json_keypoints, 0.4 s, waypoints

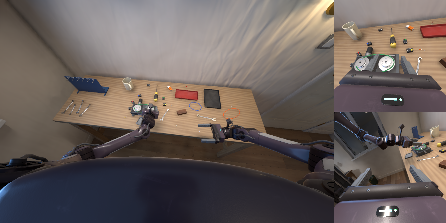R 374 -191 972, -3 100 -7, 93 0 -37, 110. L 581 148 910, 86 7 -51, -6 -97 -23, 61. Base. Camera 123 1 1625, 51 3 -86, 6 -100 0
{"right": {"points": [377.3, -311.1, 980.6, 313.5, -191.6, 996.3, 434.3, -191.4, 948.4]}, "left": {"points": [478.1, 139.2, 971.2, 578.9, 108.1, 901.0, 583.4, 187.2, 919.5]}, "base": [0.0, 0.0, 0.000]}

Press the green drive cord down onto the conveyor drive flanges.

{"right": {"points": [377.1, -310.0, 981.2, 313.3, -190.4, 996.7, 434.1, -190.3, 948.8]}, "left": {"points": [434.5, 204.5, 1019.1, 533.2, 137.7, 952.7, 540.5, 267.3, 960.3]}}
